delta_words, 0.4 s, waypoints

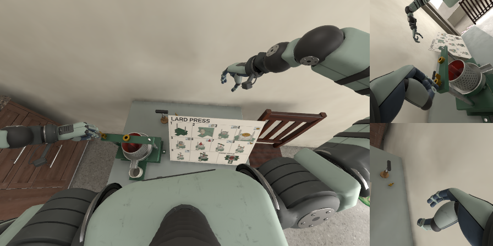R 181 389 363, 0 100 0, -54 0 84, 41, tips 13 13 105, 20 66 106, 6 65 105, -8 34 55. L -368 490 176, 27 95 13, -86 30 -41, 0, tips 18 -37 67, 15 -40 105, 5 -36 62, -8 -34 56. Base. Head -8 64. Camera 738, 0 90 44, 100 0 0

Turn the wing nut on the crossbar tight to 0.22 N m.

R right 0 tipaway 0 open 1t500500500i500500500m500500500r500500499 L right 11 down 5 away 22 tipaway 0t500500500i499500500m500500500r500500500 B500500500 E500500
